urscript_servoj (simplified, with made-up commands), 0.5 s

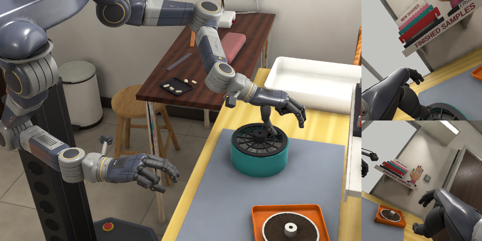R joints 17 -31 8 124 91 -28 -79, 426 -235 181, 81 14 -58, 59 -5 81, 50, tips 14 14 124, 24 79 126, 6 79 125, -10 40 66, -21 39 60. L joints 31 74 -101 87 8 -65 96, 646 115 148, 45 0 -90, -88 -19 -44, 65, tips 15 -7 124, 23 -87 125, 6 -86 125, -10 -40 66, -21 -39 60. Torso joints 616. Base. Camera 818 -1031 972, -33 75 -57, 93 36 -6
right: servoj([0.2887, -0.5369, 0.1328, 2.1631, 1.5879, -0.4810, -1.3770])
right: rq_move(122)
right: set_thumb([0.014, 0.014, 0.124])
right: set_index([0.024, 0.079, 0.126])
right: set_middle([0.006, 0.079, 0.125])
right: set_ring([-0.010, 0.040, 0.066])
right: set_little([-0.021, 0.039, 0.060])
left: servoj([0.5325, 1.2837, -1.7587, 1.5241, 0.1451, -1.1324, 1.6694])
left: rq_move(82)
left: set_thumb([0.015, -0.007, 0.124])
left: set_index([0.023, -0.087, 0.125])
left: set_middle([0.006, -0.086, 0.125])
left: set_ring([-0.010, -0.040, 0.066])
left: set_little([-0.021, -0.039, 0.060])
set_torso([0.616])
set_base([0.000, 0.000, 0.0000])

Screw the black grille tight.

right: servoj([0.2893, -0.5365, 0.1327, 2.1612, 1.5915, -0.4816, -1.3811])
right: rq_move(123)
left: servoj([0.3889, 1.2672, -1.6002, 1.4669, 0.3703, -1.5029, 1.7104])
left: rq_move(81)
left: set_thumb([0.016, -0.006, 0.124])
left: set_middle([0.006, -0.087, 0.125])
left: set_ring([-0.010, -0.040, 0.065])
set_base([0.000, 0.000, 0.0002])
